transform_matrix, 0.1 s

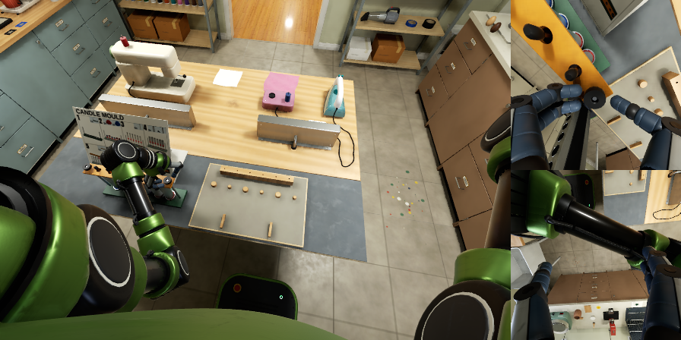R 234 -342 1587, 0 0 -100, 100 0 0, 126, tips 0 -75 146, 12 74 147, -12 74 147. L 430 411 1033, -1 1 -100, 74 -67 -2, 36, tips 0 27 129, 12 -26 130, -12 -26 130. Base. Head 10 59. Camera 101 12 1769, 51 9 -86, 18 -98 0
right matrix: 0.000 1.000 -0.004 0.234 1.000 0.000 -0.001 -0.342 -0.001 -0.004 -1.000 1.587; gripper: 0.126; thumb: 0.000 -0.075 0.146; index: 0.012 0.074 0.147; middle: -0.012 0.074 0.147
left matrix: 0.668 0.744 -0.013 0.430 0.744 -0.668 0.015 0.411 0.002 -0.019 -1.000 1.033; gripper: 0.036; thumb: 0.000 0.027 0.129; index: 0.012 -0.026 0.130; middle: -0.012 -0.026 0.130
base: 0.000 0.000 0.000
head: 0.182 1.026

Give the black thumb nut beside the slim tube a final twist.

right matrix: 0.000 1.000 -0.004 0.234 1.000 0.000 -0.002 -0.343 -0.002 -0.004 -1.000 1.587
left matrix: 0.652 0.758 -0.014 0.429 0.759 -0.651 0.015 0.415 0.002 -0.020 -1.000 1.056; gripper: 0.038; thumb: 0.000 0.029 0.129; index: 0.012 -0.027 0.131; middle: -0.012 -0.028 0.130
head: 0.181 1.026
